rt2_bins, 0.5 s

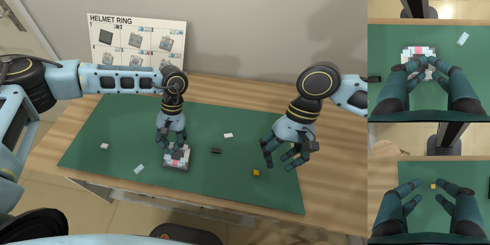R 353 -204 931, -37 1 -93, 1 100 1, 27, tips 19 -22 131, 19 21 131, -19 22 131, -19 -22 131. L 376 102 868, -38 1 -93, 1 100 1, 0, tips 19 5 131, 19 -9 131, -19 -14 131, -19 14 131. Base. Head 10 53. Camera 126 12 1354, 58 10 -80, 17 -98 0

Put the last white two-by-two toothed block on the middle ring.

0 128 128 128 128 128 128 194 128 128 128 128 128 128 128 128 128 128 128 128 128 128 128 128 128 128 190 128 142 129 128 115 129 128 119 129 128 138 129 128 128 128 128 128
